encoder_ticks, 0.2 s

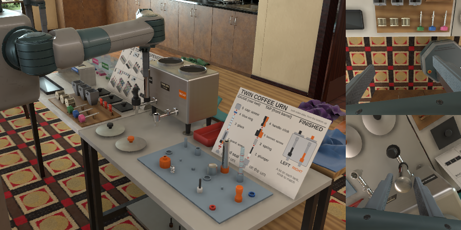R joints 92 6 -93 64 -86 88 105, 710 17 256, 0 0 -100, 73 68 0, 46. L joints 125 80 -98 119 -71 110 -138, 420 473 431, 0 0 -100, 0 -100 0, 128. Torso joints 754. Base. Camera -402 -1267 790, 65 64 -41, 71 -71 1
3100,2118,986,2776,1065,3051,3238,46,3469,2956,934,3398,1236,3299,476,128,754,0,0,2048

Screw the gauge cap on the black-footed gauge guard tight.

3100,2119,986,2782,1062,3048,3243,53,3469,2956,934,3398,1236,3299,476,128,754,0,0,2048
